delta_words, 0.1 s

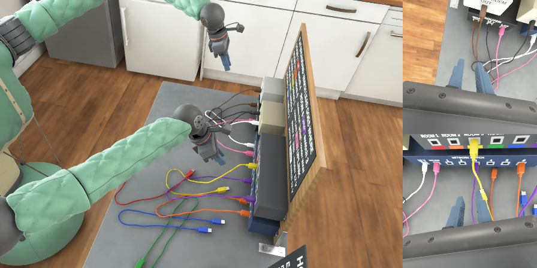R 125 760 623, 55 83 6, 10 1 -100, 22. L 160 689 1041, 39 92 -7, -17 0 -99, 22. Camera 902, 6 72 69, 100 -8 0

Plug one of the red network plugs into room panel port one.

R left 48 down 5 away 9 tipnear 1 ccw 8 tipleft 6 L right 0 tipaway 0
